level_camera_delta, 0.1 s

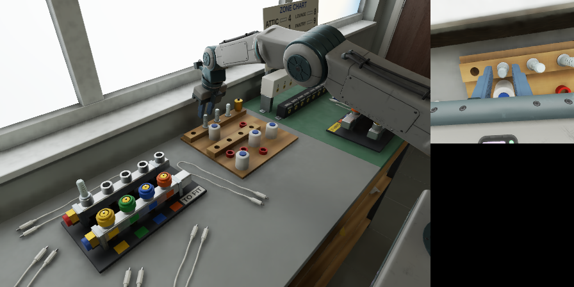R -38 482 871, -19 96 21, 75 0 66, 30. Base. Camera 571, 0 58 82, 100 0 0

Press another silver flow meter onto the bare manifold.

R500525500
